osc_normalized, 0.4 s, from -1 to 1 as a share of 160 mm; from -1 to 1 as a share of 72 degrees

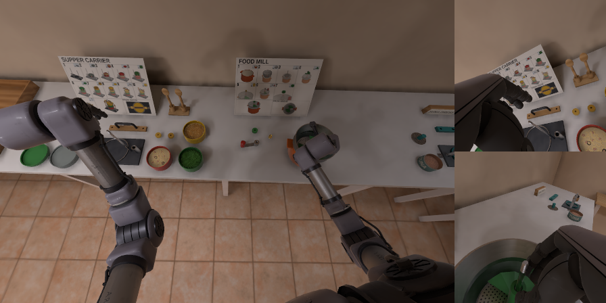R 417 -532 157, 36 -9 -93, -19 -98 2, 22, tips 15 27 125, 22 64 126, 5 64 126, -12 43 56, -28 40 51. L 601 236 412, 0 0 -100, -100 0 0, 96, tips 15 12 123, 26 -105 124, 5 -106 125, -16 -106 122, -40 -102 103. Base. Camera 215 -20 880, 38 -14 -92, -35 -94 0

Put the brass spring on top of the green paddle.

[-0.153, 0.094, 0.512, 0.004, -0.006, -0.025, 0.32, 0.000, -0.011, -0.006, 0.006, 0.026, -0.001, 0.000, 0.026, -0.007, 0.000, -0.015, 0.054, 0.005, -0.021, 0.040, 0.000, 0.000, 0.000, 0.000, 0.000, 0.000, -1.00, 0.000, 0.000, 0.000, 0.000, 0.000, 0.000, 0.000, 0.000, 0.000, 0.000, 0.000, 0.000, 0.000, 0.000, 0.000, 0.000, 0.000, 0.000]
